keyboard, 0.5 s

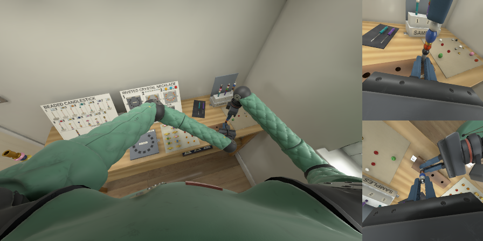R 328 675 490, 0 100 0, -43 0 -90, 13. L 327 774 482, 17 33 93, 98 0 -18, 9. Base. Camera 847, 0 83 56, 100 0 0

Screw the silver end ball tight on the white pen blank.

R> r1 e3 x13 L> x9
